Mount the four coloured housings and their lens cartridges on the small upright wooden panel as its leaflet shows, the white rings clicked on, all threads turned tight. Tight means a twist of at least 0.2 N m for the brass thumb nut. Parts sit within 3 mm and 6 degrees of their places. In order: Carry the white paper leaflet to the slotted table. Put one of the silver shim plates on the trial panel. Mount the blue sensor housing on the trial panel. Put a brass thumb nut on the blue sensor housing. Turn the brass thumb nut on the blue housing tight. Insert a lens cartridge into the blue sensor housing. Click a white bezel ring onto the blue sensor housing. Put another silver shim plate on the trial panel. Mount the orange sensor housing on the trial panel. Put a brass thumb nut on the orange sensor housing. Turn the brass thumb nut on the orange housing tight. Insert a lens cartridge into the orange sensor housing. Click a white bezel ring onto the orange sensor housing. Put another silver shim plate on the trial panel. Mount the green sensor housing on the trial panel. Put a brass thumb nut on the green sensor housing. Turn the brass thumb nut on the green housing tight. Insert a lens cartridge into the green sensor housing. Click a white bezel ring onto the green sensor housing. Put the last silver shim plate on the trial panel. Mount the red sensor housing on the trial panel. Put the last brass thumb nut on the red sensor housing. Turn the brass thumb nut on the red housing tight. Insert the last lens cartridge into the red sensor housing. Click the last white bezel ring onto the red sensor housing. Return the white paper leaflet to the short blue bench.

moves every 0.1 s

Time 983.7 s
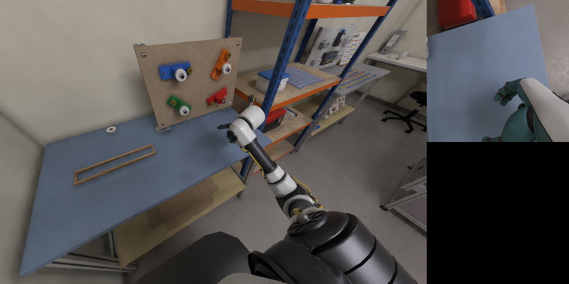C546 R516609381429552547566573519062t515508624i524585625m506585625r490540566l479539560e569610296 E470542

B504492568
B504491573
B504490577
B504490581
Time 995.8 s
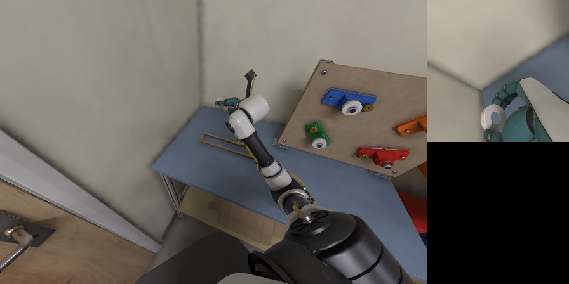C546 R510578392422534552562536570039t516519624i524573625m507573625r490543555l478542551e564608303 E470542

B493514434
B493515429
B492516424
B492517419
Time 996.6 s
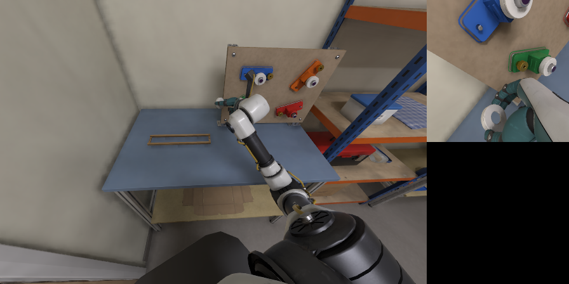C546 R510578393422534552562536570039t515519624i524573625m507574625r490543555l478542551e563608304 E470542

B492517419
B492516423
B492516425
B493514432
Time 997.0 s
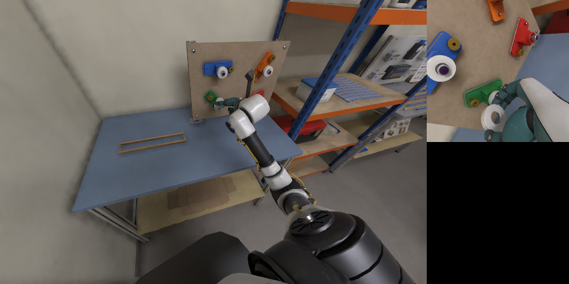C546 R510578393422534552562536570039t515519624i524573625m507574625r490543555l478542551e565608301 E470542

B493513437
B494512444
B495510451
Rt504536488 B496508459
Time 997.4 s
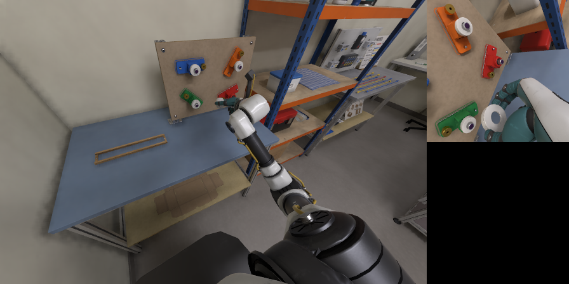C546 R510578393422534552562535570039t515519624i524573625m507574625r490543555l478542551e564608303 E470542

B496507469
B497505477
B499503487
hold
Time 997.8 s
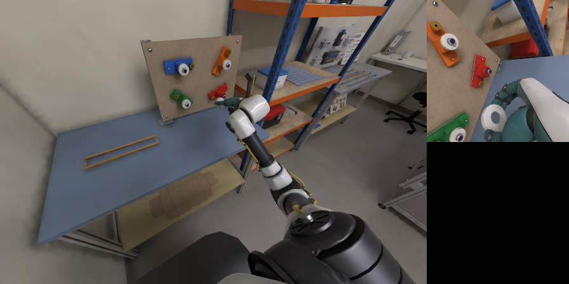C546 R510578393422534552562536570039t515519624i524573625m507574625r490543555l478542551e565608302 E470542

hold
hold
hold
hold
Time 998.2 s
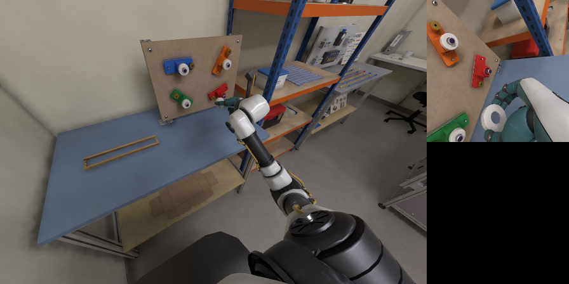C546 R510578393422535552563536569039t515519624i524573625m507574625r490543555l478542551e565608301 E470542

R504502502501505505500
R509508509501510510500
R517516518501514513500
R523520526502514513500
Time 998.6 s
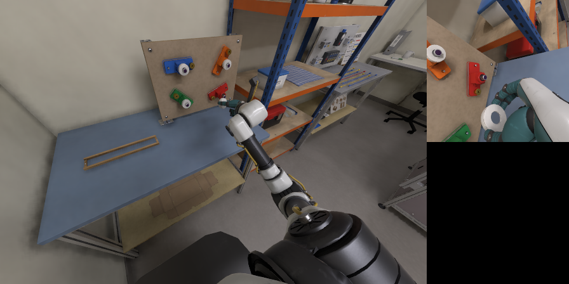C546 R515582398426524563566543561039t515519624i524573625m507574625r490543555l478542551e566610299 E470542

R527524531502513513500
R527525534502513512500
R526524537501513512500
R522523539501513512500
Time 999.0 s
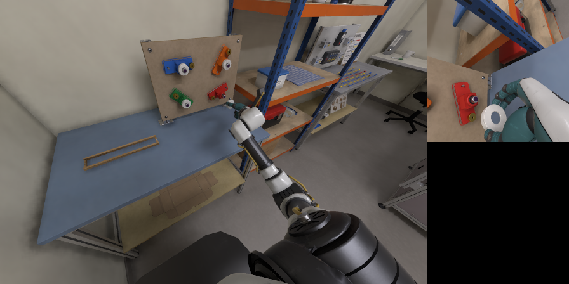C546 R526592413435511575568553551039t515519624i524573625m507574625r490543555l478542551e567610297 E470542

R517520539501513513500
R509517539502513512500
R498510537502511510500
R488503532501508507500
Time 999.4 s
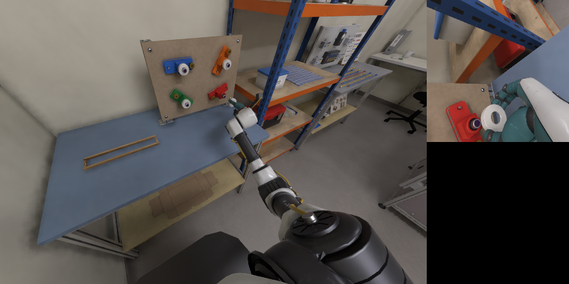C546 R529598427445502584566562542039t515519624i524573625m507574625r490543555l478542551e555611303 E470542

R487498519
hold
hold
R500497498
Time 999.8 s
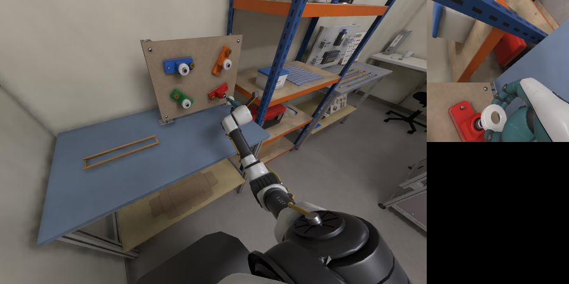C546 R527598432448500585566564540039t515519624i524573625m507574625r490543555l478542551e548610307 E470542

R500498499
hold
hold
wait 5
R501498499
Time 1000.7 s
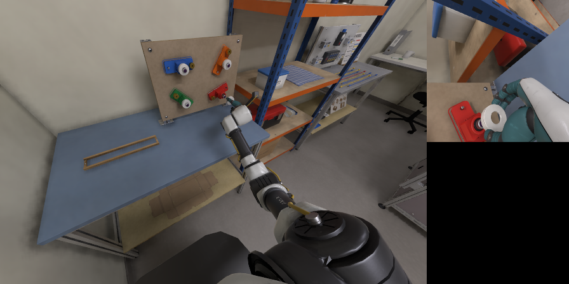C546 R526598432448500585566564540039t515519624i524573625m507574625r490543555l478542551e548609307 E470542

hold
hold
hold
R492498509
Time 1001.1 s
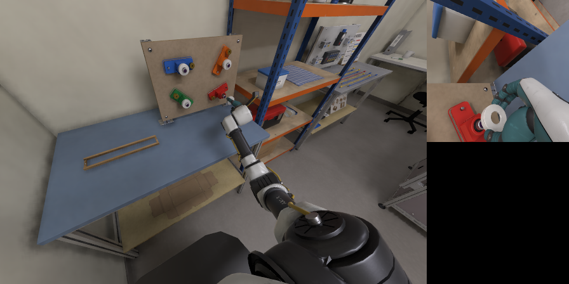C546 R527598432448500585566564540039t515519624i524573625m507574625r490543555l478542551e548609307 E470542

R485499519
R480499526
R481500524500501500500
R488499515
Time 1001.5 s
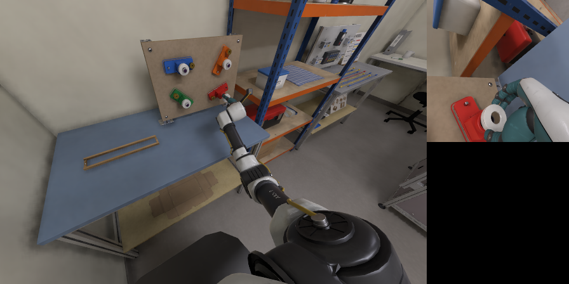C546 R521599441448500586566564540039t515519624i524573625m507574625r490543555l478542551e538604313 E470542

R495498505t505536488
hold
R500497498
hold
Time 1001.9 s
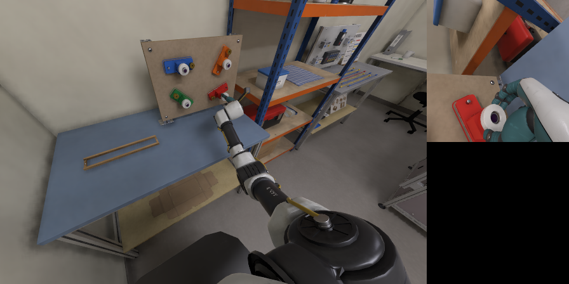C546 R520599443449500586566564539039t517519624i524573625m507573625r490543555l478542551e536603314 E470542

hold
Rt502537487
R499498500
R499499501
R498499502
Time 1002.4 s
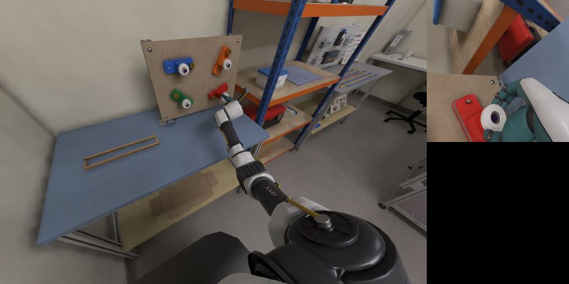C546 R519599443449500586566564539039t516519624i524573625m507573625r490543555l478542551e535603315 E470542

R498498502
R497497502
R498497502
R498498503
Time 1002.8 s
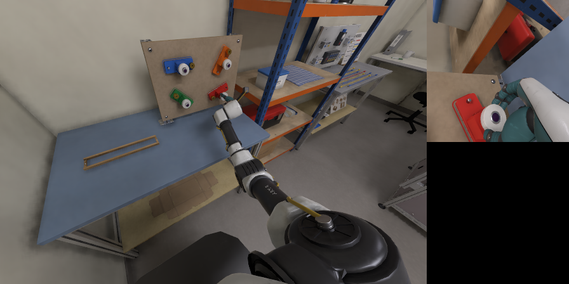C546 R518599445449500586566564539039t516519624i524573625m507573625r490543555l478542551e534602316 E470542

R498497503
R497498502
R497498502
R497498502
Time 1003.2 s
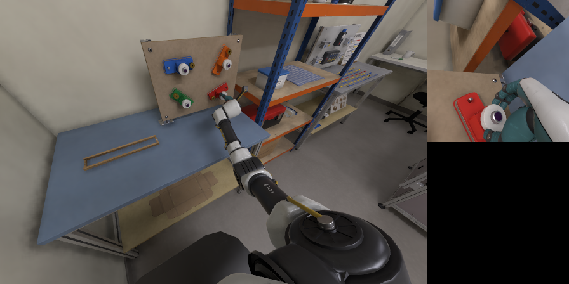C546 R518599446449500586566564539039t516519624i524573625m507573625r490543555l478542551e532600317 E470542

R498498502
R497498503
R496498504
R496498505
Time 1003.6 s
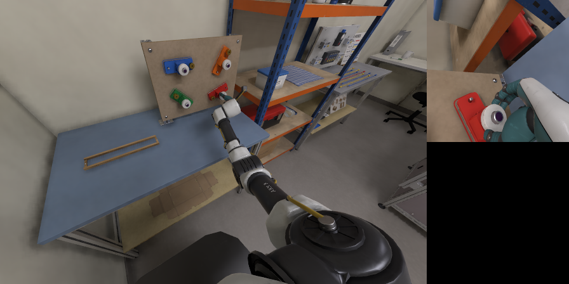C546 R517599448449500586566564539039t516519624i524573625m507573625r490543555l478542551e531599319 E470542

R495498506
R494498507
R493498508
R493498509
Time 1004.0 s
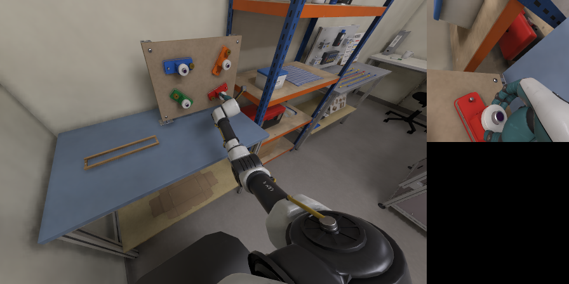C546 R517599449449500586566564539039t515518624i524572625m506572624r490543555l478542551e530598320 E470542

R493498509
R494498507
R498500501500500500500
hold
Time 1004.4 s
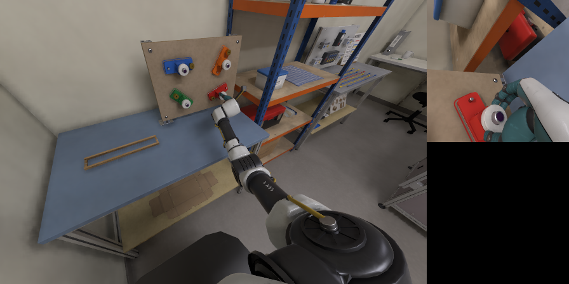C546 R517599448449500586566564539039t515518624i524571625m506572624r490543555l478542551e530598319 E470542

hold
R497500503
hold
hold
R498500501
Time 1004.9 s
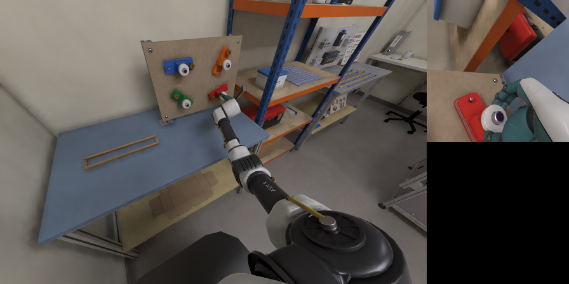C546 R517599448449500586566564539039t515518624i524571625m506571624r490543555l478542551e531598319 E470542

R499500500
R499500500
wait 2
R499498499
hold
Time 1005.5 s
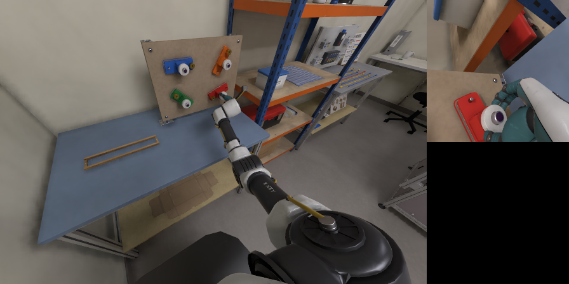C546 R517599448449500586566564539039t516518624i524571625m507572624r490543555l478542551e531599318 E470542

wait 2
Rt501525494i499489498m499489497
Rt500504500i500498500m500498500
Rt500498500i500502500m500502500
Rt500497500i500504500m501504500
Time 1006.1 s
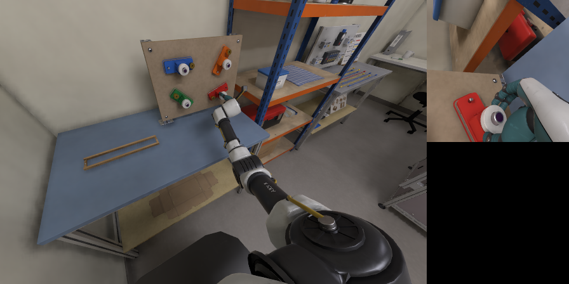C546 R517599447449500586566564539043t516515624i524573625m506573624r490543555l478542551e531599318 E470542

Rt500493499i500508500m500508500r500499502l500499501
Rt500489499i499512500m500512500r500499504
R500497498t500493500m500509501r500498507l501498505
Rt500498500l501499503
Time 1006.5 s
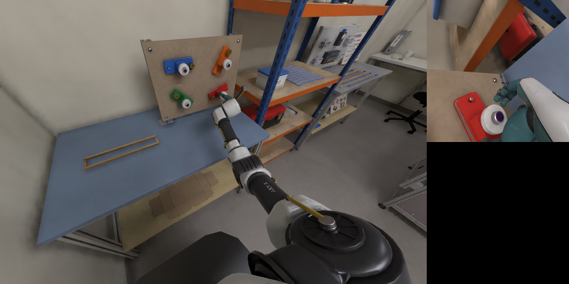C546 R517599447449500586566564539064t515506624i524585625m507585625r490541561l478540554e531599318 E470542

Rl501499506
Rt500502500r500500502
R501498497r500500502l500499504
R502499494r500500502
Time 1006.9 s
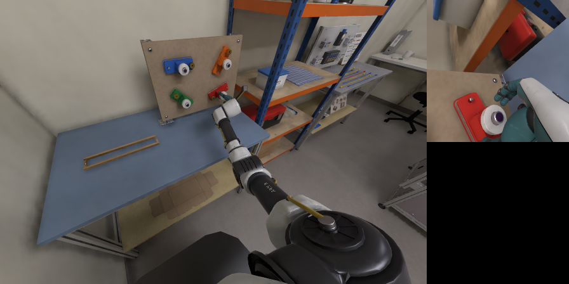C546 R518599447449500586566564539063t515508624i523585625m507585625r490540564l479539559e532599318 E470542

R506500489r500500502
R510500483
R514498477
R515497473
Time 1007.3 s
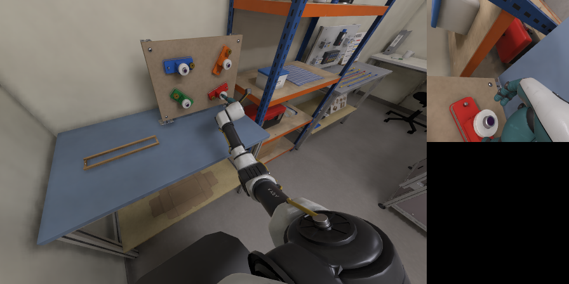C546 R522600440449500586566564539063t515508624i523585625m507585625r490540566l478539559e537604313 E470542

R513497475
R507498485
hold
hold
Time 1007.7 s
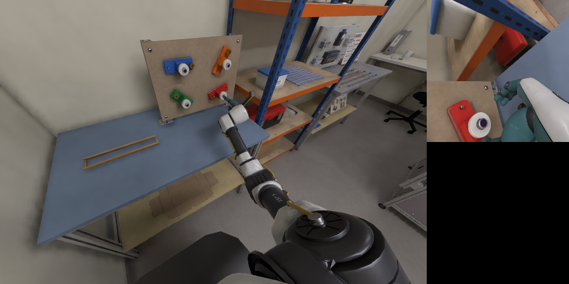C546 R524600436449500586566564539063t515508624i523585625m507585625r490540566l478539559e543608309 E470542

R499498499
hold
B495498499
B485494497
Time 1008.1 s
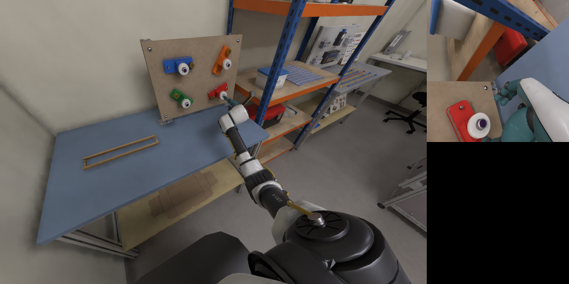C546 R525600435449501586567564539063t515508624i523585625m507585625r490540566l478539559e544608309 E470542

R502497497 B473490495
B462487493
B454484491
B450482490
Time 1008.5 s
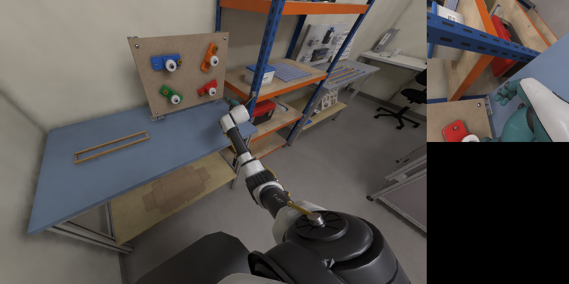C546 R525599435449500586566564539063t515508624i523585625m507585625r490540566l478539559e542608310 E470542

B451482490
B455484491
B462487493
B473490495
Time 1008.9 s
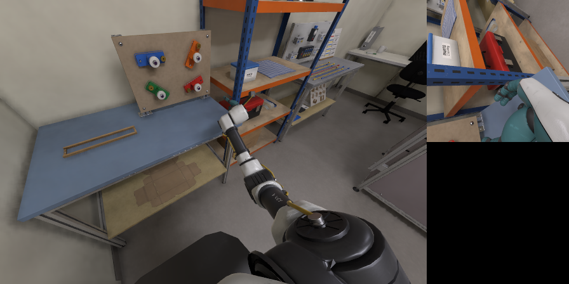C546 R524600436449500586566564539063t515508624i523585625m507585625r490540566l478539559e540608311 E470542

B486495497
B496497499
B499497499
B499493499
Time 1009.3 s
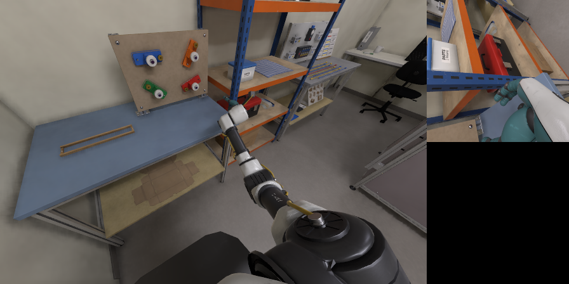C546 R524600436449501586567564539063t515508624i523585625m507585625r490540566l478539559e543608309 E470542

B496489498
B495485497
B493482496
B492478496
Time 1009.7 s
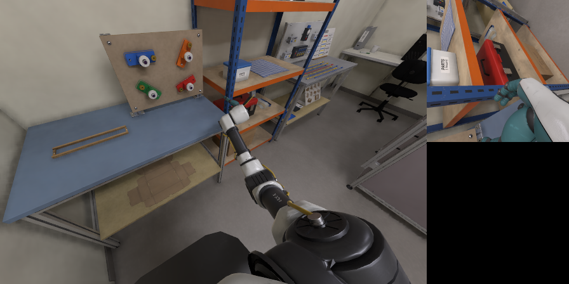C546 R525600436449500586566564539063t515508624i523585625m507585625r490540566l478539559e542608309 E470542

B491475496
B490472495
B489469494
B488466494
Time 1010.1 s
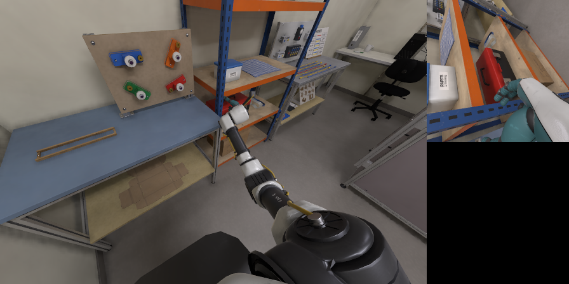C546 R525600436449500586566564539063t515508624i523585625m507585625r490540566l478539559e542608309 E470542

B487463493
B486461492
B485458492
B484457492
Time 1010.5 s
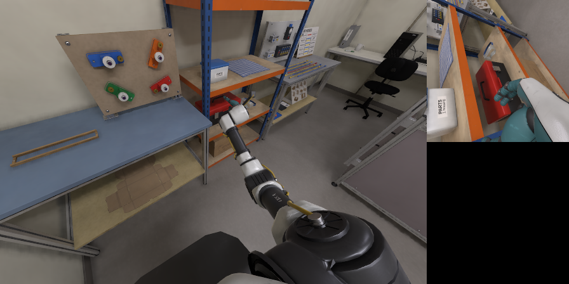C546 R525600436449500586566564539063t515508624i523585625m507585625r490540566l478539559e541608309 E470542

B484455492
B483453491
B483453491
B483452491
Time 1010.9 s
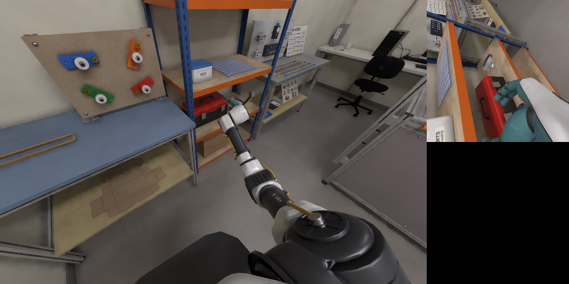C546 R524600436449500586566564539063t515508624i523585625m507585625r490540566l478539559e540608308 E470542

B482451491
B482451491
B482451491
B482451491
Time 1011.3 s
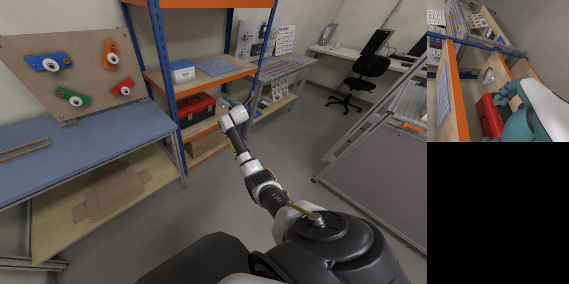C546 R524600436449500586566564539063t515508624i523585625m507585625r490540566l478539559e540608309 E470542

B483453491
B483453491
B483454491
B484455491
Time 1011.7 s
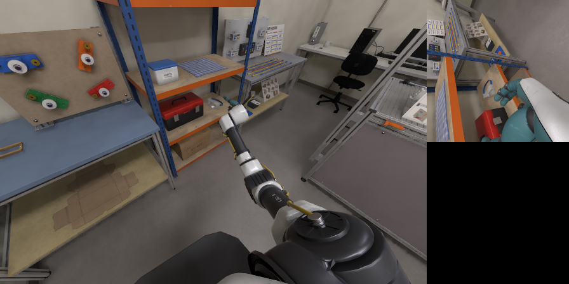C546 R524600436449500586566564539063t515508624i523585625m507585625r490540566l478539559e540608309 E470542

B485458492
B485459492
B486462493
B487464493
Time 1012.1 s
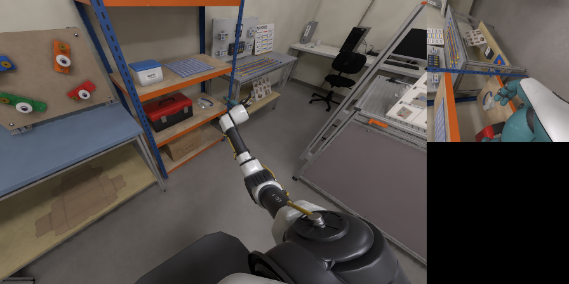C546 R524600436449500586566564539063t515508624i523585625m507585625r490540566l478539559e541608309 E470542

B488466494
B489469494
B490472495
B492476495
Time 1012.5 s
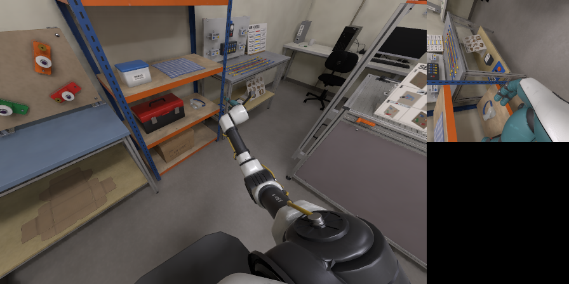C546 R524600436449500586566564539063t515508624i523585625m507585625r490540566l478539559e541608309 E470542

B493479496
B494483497
B495487498
B496490498
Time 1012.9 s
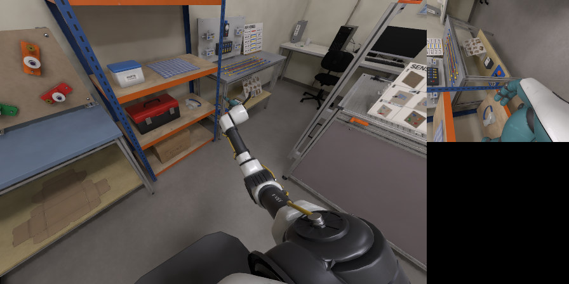C546 R524600436449500586566564539063t515508624i523585625m507585625r490540566l478539559e542608309 E470542

B497493498
hold
hold
hold
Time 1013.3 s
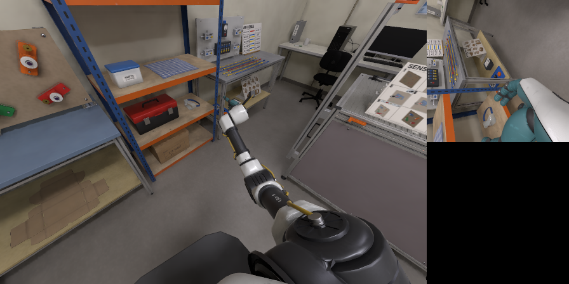C546 R524600436449500586566564539063t515508624i523585625m507585625r490540566l478539559e543608309 E470542

hold
hold
hold
R500496498
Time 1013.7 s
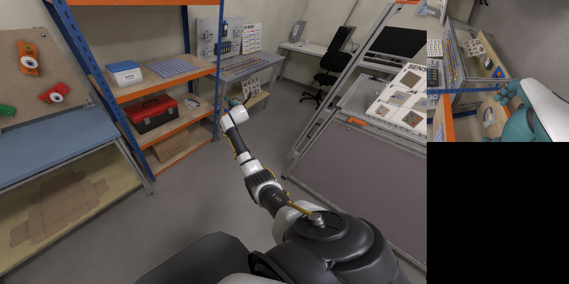C546 R524600436449500586566564539063t515508624i523585625m507585625r490540566l478539559e543608309 E470542

R499491498e500493501
R499483499e499485500
R499475499e498476500
R500471498e499472500
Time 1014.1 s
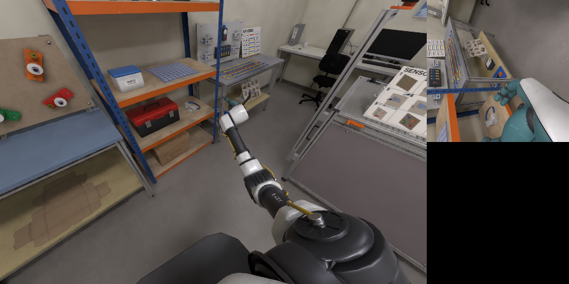C545 R523598437449500586566564539063t515508624i523585625m507585625r490540566l478539559e542609311 E470542

R500469498e499471500
R500472498e499472500
R499476499e498474499
R499477499e499474499
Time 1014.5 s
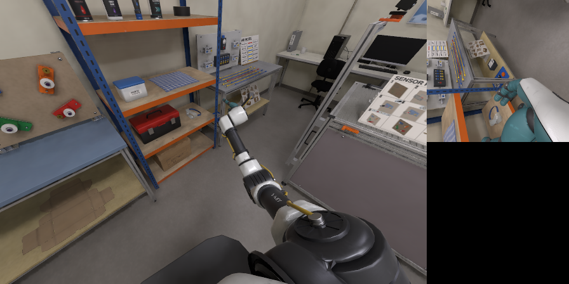C544 R522598440449500586566564539063t515508624i523585625m507585625r490540566l478539559e540608313 E470542

R499477499e499474499
R499476498e499474499
R499477498e499474499
R500477498e500474499
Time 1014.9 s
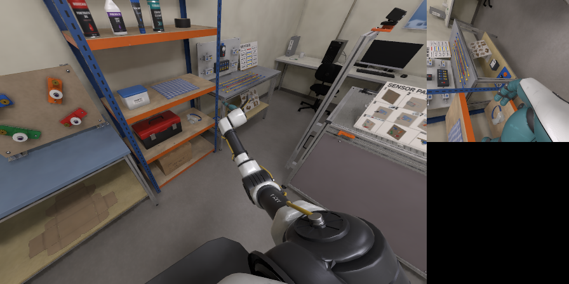C543 R520599442449500586566564539063t515508624i523585625m507585625r490540566l478539559e538606315 E470542

R500477499e500474499
R500477499e500475499
R499478499e500476500
R499478498e500476500
